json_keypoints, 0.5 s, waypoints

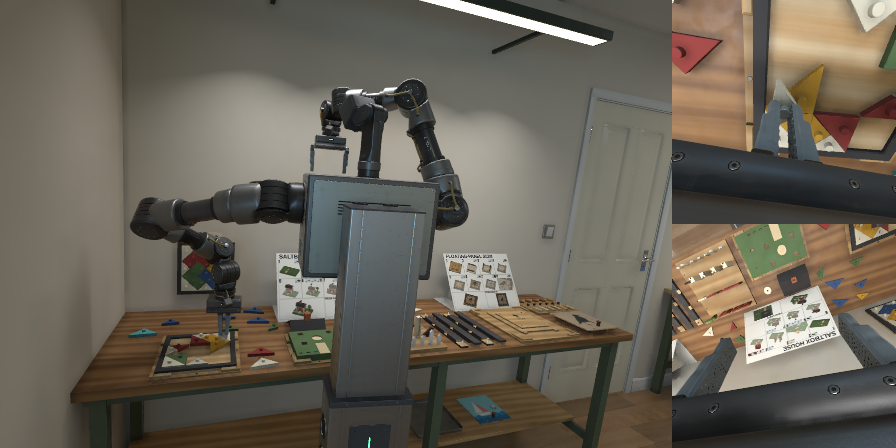R 380 65 1452, 0 0 -100, 0 100 0, 110. L 263 405 876, 1 0 -100, -1 100 0, 10. Base. Camera -903 260 1434, 97 -18 -14, -17 -98 8
{"right": {"points": [380.1, 65.2, 1572.3, 380.2, 0.2, 1452.3, 380.1, 130.2, 1452.3]}, "left": {"points": [261.7, 404.9, 995.5, 262.5, 420.5, 875.6, 262.8, 390.2, 875.5]}, "base": [0.0, 0.0, 0.000]}

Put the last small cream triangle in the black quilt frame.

{"right": {"points": [381.0, 65.6, 1572.2, 381.0, 0.5, 1452.2, 380.9, 130.5, 1452.1]}, "left": {"points": [248.7, 395.5, 976.3, 248.3, 406.1, 856.4, 250.6, 386.2, 856.3]}, "base": [0.0, 0.1, 0.000]}
